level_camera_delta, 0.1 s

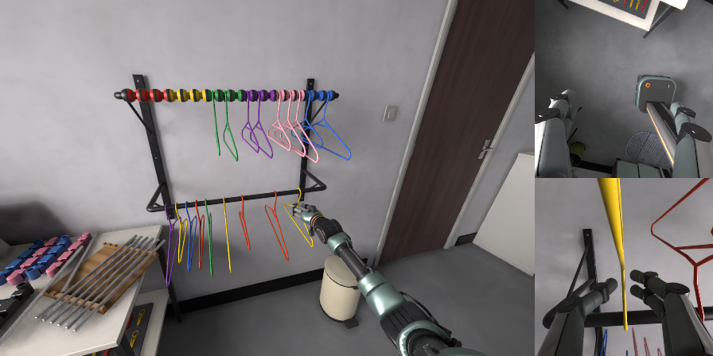R 151 474 771, -27 16 95, -96 0 -28, 17, tips 0 -17 146, 12 16 147, -12 16 146. L -494 289 -36, 0 100 0, 87 0 50, 126, tips 0 75 145, 12 -74 147, -12 -74 147. Base. Head -30 23. Camera 642, 0 39 92, 100 0 0

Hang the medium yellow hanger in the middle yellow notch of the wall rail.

R499501508499500499493t500505500i500495500m500496500 L500500500 B500500500
